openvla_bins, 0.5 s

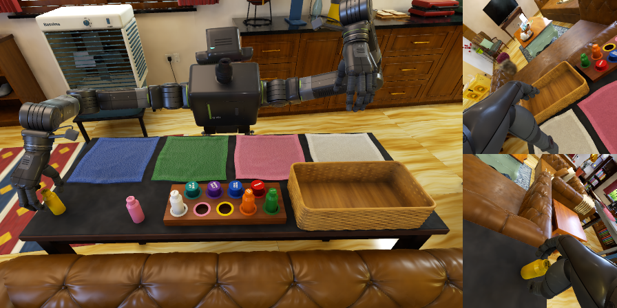R -504 121 671, 2 77 64, -26 62 -74, 49, tips 15 15 125, 24 79 126, 7 78 126, -10 40 66, -22 40 59. L 316 -161 677, 2 77 64, -1 -64 77, 96, tips 15 12 123, 21 -106 124, 4 -106 125, -13 -107 122, -28 -104 102. Base. Camera 572, -2 -77 -64

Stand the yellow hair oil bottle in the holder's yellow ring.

128 128 128 128 128 128 91 128 134 128 128 121 128 128 120 128 128 128 128 128 128 128 128 128 128 128 128 128 255 128 128 128 128 128 128 128 128 128 128 128 128 128 128 128 128 128 128
